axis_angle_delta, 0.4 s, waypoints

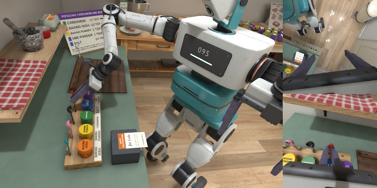R 529 -338 115, 58 -32 -75, -49 -87 0, 13. L 348 301 331, 0 0 -100, 0 100 0, 128. Base. Camera 757 314 684, -56 -56 -62, -76 64 11

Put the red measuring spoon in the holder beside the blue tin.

right position: -0.1 0.0 -0.3; rotation: -0.44 -0.90 -0.02 0.4; gripper: 0.0
base: 0.0 0.0 0.0
